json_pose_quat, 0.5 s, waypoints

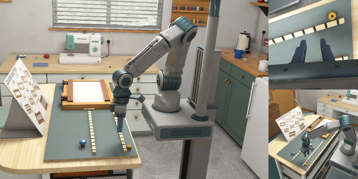R 374 323 87, 0 0 -100, 23 97 0, 31. Base. Camera 594 1550 708, -20 -92 -33, -98 20 6
{"arm": {"position": [0.374, 0.323, 0.087], "rotation": [0.003, 0.116, 0.993, -0.001], "gripper": 0.031}, "base": [0.000, 0.000, 0.000]}

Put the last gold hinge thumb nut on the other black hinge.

{"arm": {"position": [0.343, 0.381, 0.055], "rotation": [0.001, 0.014, 1.000, -0.001]}}
